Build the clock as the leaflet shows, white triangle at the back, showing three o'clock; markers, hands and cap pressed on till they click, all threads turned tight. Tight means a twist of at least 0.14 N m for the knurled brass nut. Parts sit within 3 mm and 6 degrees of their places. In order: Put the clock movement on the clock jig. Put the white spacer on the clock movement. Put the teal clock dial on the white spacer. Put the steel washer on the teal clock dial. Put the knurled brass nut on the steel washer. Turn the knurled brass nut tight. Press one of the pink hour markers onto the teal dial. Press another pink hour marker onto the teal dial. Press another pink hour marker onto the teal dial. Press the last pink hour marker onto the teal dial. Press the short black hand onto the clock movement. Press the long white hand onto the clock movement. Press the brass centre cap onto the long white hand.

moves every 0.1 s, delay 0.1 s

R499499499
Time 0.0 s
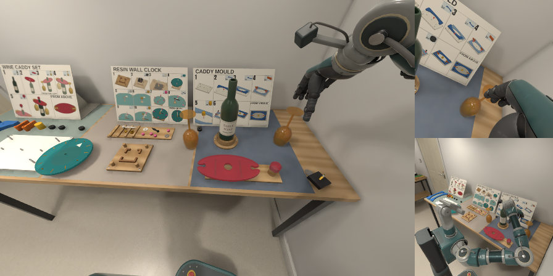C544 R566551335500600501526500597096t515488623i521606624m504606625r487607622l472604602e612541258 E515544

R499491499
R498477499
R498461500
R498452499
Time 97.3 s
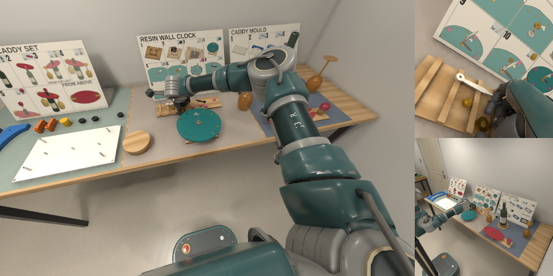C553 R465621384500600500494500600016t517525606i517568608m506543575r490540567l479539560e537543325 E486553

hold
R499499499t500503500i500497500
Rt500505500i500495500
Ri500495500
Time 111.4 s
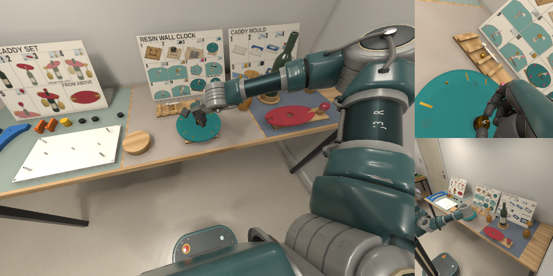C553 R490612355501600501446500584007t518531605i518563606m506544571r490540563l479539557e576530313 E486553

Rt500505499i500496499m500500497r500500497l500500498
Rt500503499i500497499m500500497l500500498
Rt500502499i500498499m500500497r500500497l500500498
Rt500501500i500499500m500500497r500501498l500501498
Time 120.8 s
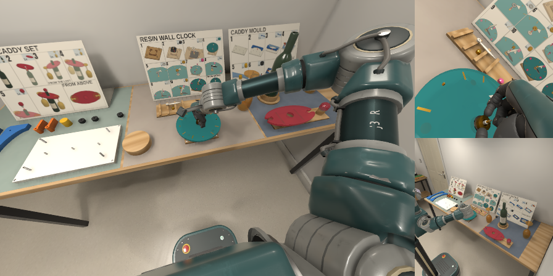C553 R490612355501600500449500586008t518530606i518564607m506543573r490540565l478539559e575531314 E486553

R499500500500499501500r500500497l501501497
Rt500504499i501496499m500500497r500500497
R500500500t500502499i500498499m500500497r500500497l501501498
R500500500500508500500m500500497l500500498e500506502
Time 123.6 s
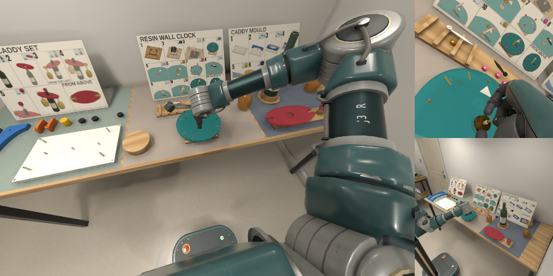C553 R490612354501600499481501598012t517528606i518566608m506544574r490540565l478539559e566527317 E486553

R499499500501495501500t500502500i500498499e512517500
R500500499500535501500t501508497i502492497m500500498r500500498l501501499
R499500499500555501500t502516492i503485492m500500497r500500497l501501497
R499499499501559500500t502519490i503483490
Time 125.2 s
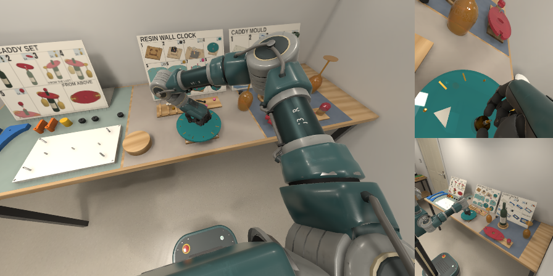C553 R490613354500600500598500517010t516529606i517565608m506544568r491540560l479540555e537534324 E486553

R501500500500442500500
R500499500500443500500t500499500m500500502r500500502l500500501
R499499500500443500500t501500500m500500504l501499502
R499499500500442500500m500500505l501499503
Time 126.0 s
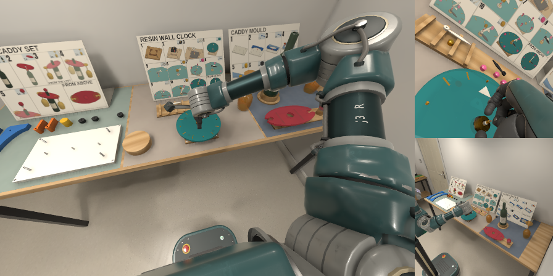C553 R490613355501600500483501599012t517527607i517566608m506543574r490540565l479539559e566528317 E486553

R500499501501490501500t500502499i500498500e517518497
R500499499500531501500t500507498i501494498m500500498r500501499l500500498
R498501498500554501500t501510496i502491496m500500497r500500497
R498499499501559500500t501510496i502491496m500500497l501500497
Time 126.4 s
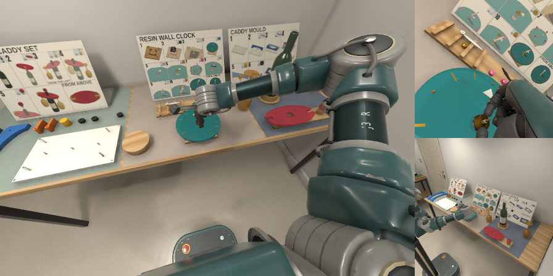C553 R490612355500600499484501599007t517531606i518563607m506543573r490540565l479539558e572534316 E486553

R499500498501560500500t502511495i502490495m500500497r500500497
R499500498500560500500t502512495i501489495m500500497r500501497l501501498e449500512
R499500499500560500500t502513494m500500497l500501498
R499500499500560499500t502514494i502488494m500500497r500501498
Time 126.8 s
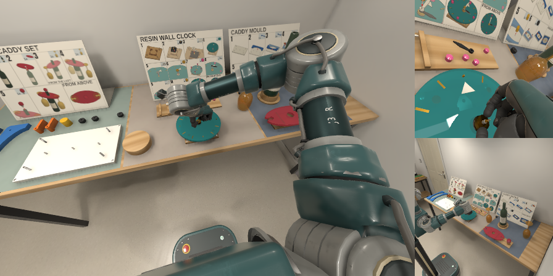C553 R490613354499600499562501578007t517531606i518563607m506543569r490540561l479540556e554535323 E486553

R499500498500560499500t502514493m500500497r500501498l500501498e459503503
R499500499500560499500t502511495i502490495m500500498e461498500
R498500499501560499500t500504499i500496499m500500501r500499500l501500500
R499500499500552500500t500499500i500501500m500500502r500499501l500499501
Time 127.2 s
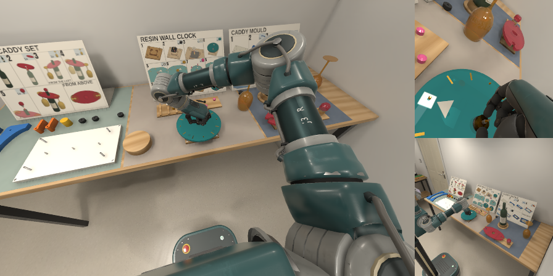C553 R490612354500600500600500496006t517531606i518563608m506543566r490541559l479541554e535537324 E486553

R500500499500513500500t500498500
R501500499500471500500t500497500i500502500
R501499499500448500500t500497501i499503500
R500499499500443500500t500498500i500502500
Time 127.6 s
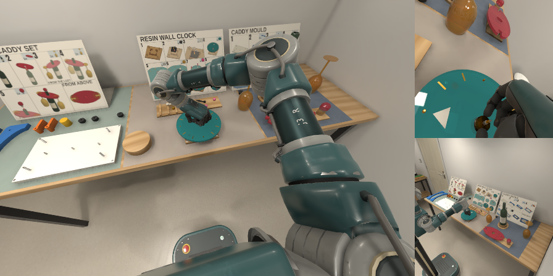C553 R491613354499600500600501506010t517529606i518564608m506543568r490540560l478540555e535538324 E486553

R500499500500443499500e526481495
R500499500500443499500r500500501
R500499500500442500500i500501500m500500503r500500502l501500502
R500500500500442500500m500500505l500500503
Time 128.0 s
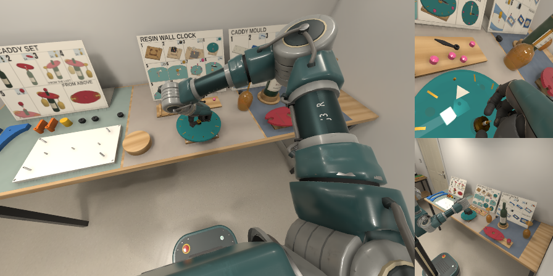C553 R491613354500600500563500577012t517528606i518566608m506543568r490540561l478540555e546530322 E486553

R499500501500443500500m500500505r500500502
R499500501500443500500t501502500i500498500m500500504r500500504l500499503e547500486
R499499501500443500500t500504499i500496499m500500501r500500503
R500499500500447500500t501502500i500498500m500500501r500500503
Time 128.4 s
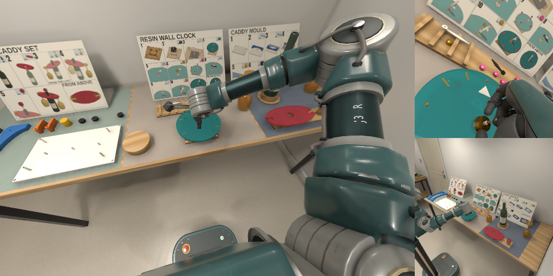C553 R490613355501600500485500599011t517528606i518566608m506543574r490540564l478539558e565528318 E486553

R500499501500465501500t501504499i501496499m500500499r500501500l501500500
Rt501507498i501493497m500500497r500500497l501501497
R499500501500498501500
Rt500505498i501495498m500500497r500500497
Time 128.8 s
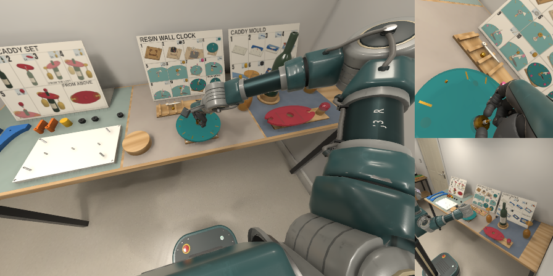C553 R490613355500600500446500584007t518531606i518563607m506543572r490540564l479539557e575529313 E486553

R499500500500503500500m500500497r500500497l500500498
R499500499499522500500t500508497i501493497m500500497l500500498e492511507
R499500499500543500500t500510497i501492497m500500497r500501497
R499500499500556500500t501510496i501491496l500501498
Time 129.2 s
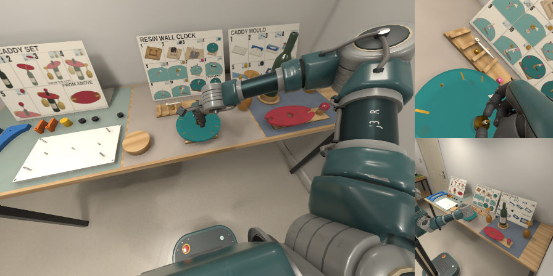C553 R490613355500600499464501593007t518531606i518563607m506543568r490540561l479540555e574530314 E486553

R499500498501559500500t501511496m500501498
R499500498501559500500t502512495i502490495m500501498r499501499e449502515
R499500498501559499500m500501498r499501498l500501499
R499500498500559499500m500501498e450505509
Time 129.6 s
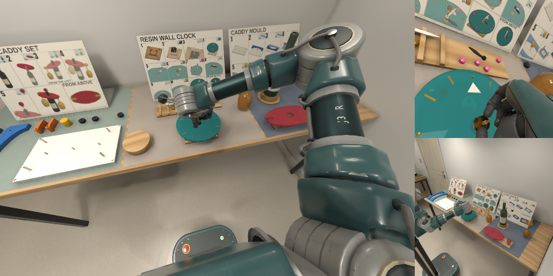C553 R490613354500600500553500585007t517531606i518563608m506544565r490542558l478541553e553533322 E486553

R498500498500559500500m500501498r500501498l500501498
R498500498500559500500t501511495
R499501498500559499500t501509496i502492496m500500499e465511503
R499501498500559499500t500503499i500497499l500500501e466503500
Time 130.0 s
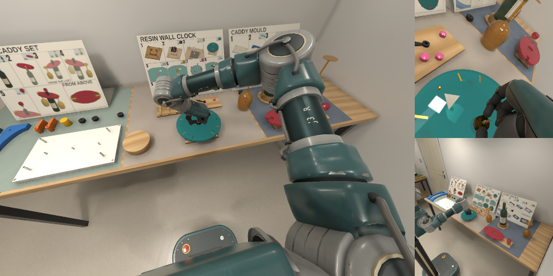C553 R490612354499600500596501528008t518531606i518563608m506545564r490543557l478542551e541536324 E486553

R498500498500554500500t500499500i500501500m500500501r500500501
R499500498500517500500t500498500
R500500499499474500500t500497500i500502500e504490498
R501499499500449500500t500497501i499503500
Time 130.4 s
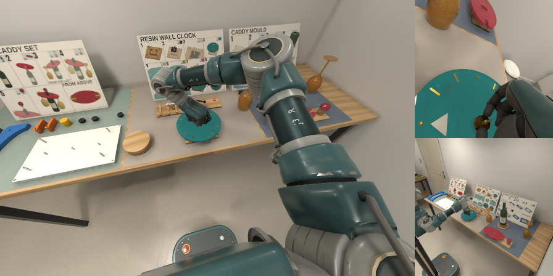C553 R490613354500600500599500484009t518530606i518564608m506545564r490543557l478542552e532537324 E486553

R500499499500443500500t500498500r500499500
R500499500500442500500m500499505r500498503l501498503
R500500501500442500500m500498507r500500504l500499503
R500499500500442500500m500499507r500499504l501498505
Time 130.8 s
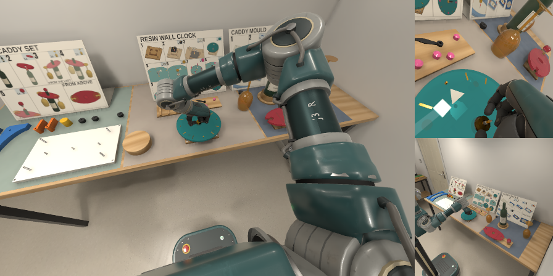C553 R490613354500600499579501561013t518528606i517567608m506544567r490541559l478541554e541530322 E486553

R500499500500442500500m500500505l501499504e543490491
R499499500500442500500m500500503r500500502
R499500500500443500500t500502500i500498500m500500502r500499504l500500502e556510488
R500501501500444500500t500503499i501496498l500500501
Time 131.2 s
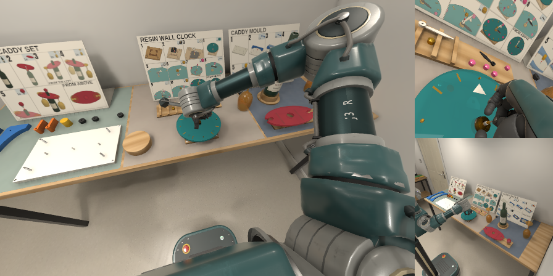C553 R490613354501600499507501600012t518528606i517567608m506544573r490541563l479539558e558526319 E486553

R500501501500448501500t500501500i500498499l500500501
R499499500501481501500t500501500i500499499r500500501e522513495
R500499500500525501500t500506498i501494498m500500499r500501499l500500499
R499500499500552501500t501515494i502486494m500500497r500500497l501500497
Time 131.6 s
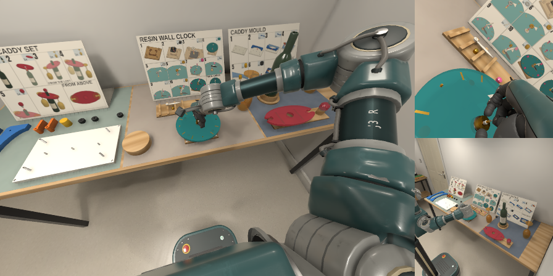C553 R490613355501600500462500593009t518529606i518564607m506544574r490540566l478539559e574530315 E486553

R499499499501558500500t502520490i504482490
R499500498501559500500m500500497r500500497
R499500498500560500500t504520490i503483491m500500497r500500497l501500498e450506513
R499500498500560500500t504518491i503484492m500500497l501500498e450503509
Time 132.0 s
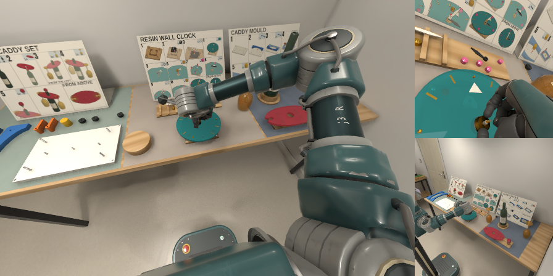C553 R490613354500600500541500591007t516531606i518562607m507544570r490540563l479539556e559533321 E486553

R499500498500560499500t504517491i503485492m500500497r500500497l500500498
R498501498500559499500t505515492i499487493m500500497r500500497l500500498e460512505
R498501499500559500500t504512494i497489494e464509503
R498501498500559500500t502505498i500495498m500500501r500500501
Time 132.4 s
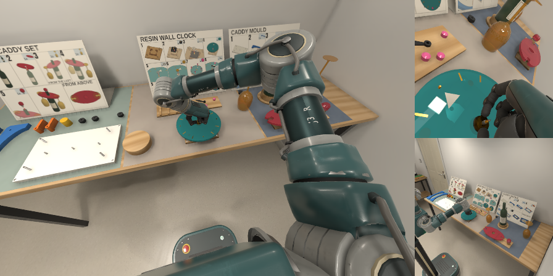C553 R490612354500600500595500531006t516531606i520562608m507544567r490540559l479539554e541536324 E486553

R498501498500557500500t499500500i504499500l500500501e478515502
R499501498500522500500t499499500i504500500
R500501499500478500500t499497501i502501500
R501500499499450500500t500496501i501502500
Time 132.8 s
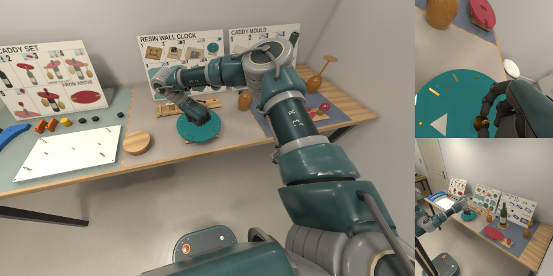C553 R490613354500600500600500491007t515530607i524562608m507544568r490540561l479539554e534538324 E486553

R501500500499443499500t500496500i499504500m500500502r500500501l501500501
R500500500500442499500r500500502l501500502
R500499500500443500500t502500499i498502500m500500503e532482494
R500499500500443500500i497501500m500500503r500500502l500500503
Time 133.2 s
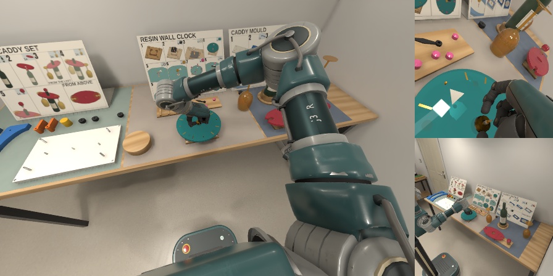C553 R490613354500600499580500560013t515527607i523566608m507544570r491540562l479539556e542533323 E486553

R500499501500442500500i496501500m500500503r500500502
R499499501500442500500t501500500m500500503r500500502
R500500501500443500500t501501500i497498500r499500503l500500502
R499500500499444501500t501503499i499497499r499501502l500500501e553512485
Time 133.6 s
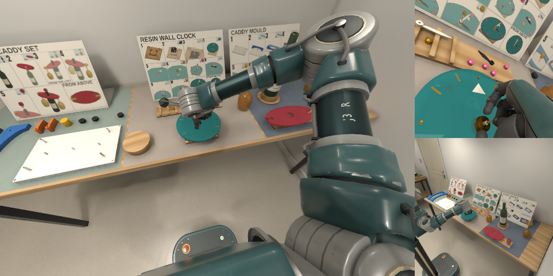C553 R490613355501600500510500600012t517528606i519567608m507544573r491540564l479539558e559528319 E486553

R499500500499446501500t500501500i499499500l500500501
R500499501500477501500t500503500i500498500e525519494
R500499500501521501500t501506498i501494497m500500499r500500499l500500499
R499501498500550501500t502514494i503486493m500500497r500500497l500500497
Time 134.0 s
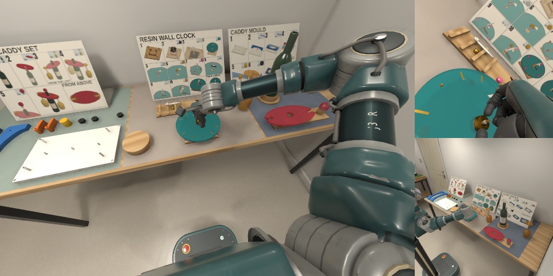C553 R490613355501600500461501592009t517530606i518564608m507544574r490540566l479539559e575532315 E486553

R498499498501558500500t503520490i504481489l501500497
R498499499501559500500i503482490m500500497r500500497
R498500499501559500500m500500497r500500497l501501498e449501513
R499500499500560500500t504519490m500500497l501501498
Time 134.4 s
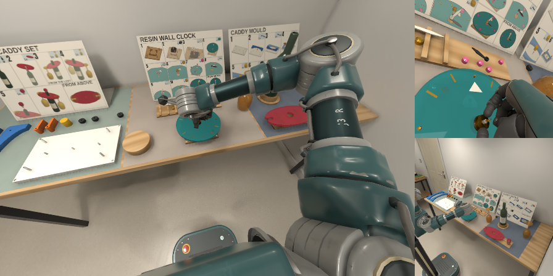C553 R490613354500600500539500592007t516531606i518563608m507544571r490540563l479539556e560535321 E486553

R498500499500560499500t504517491i502484491m500500497r500500497l500500498e453509508
R498500499500560499500t504515492i501485492m500500497r500501497l500500498e457505504
R499500499500559499500t504513493i502487493r500500498e460500501
R499500499500559500500t502506497i502494497m500500499r500501500
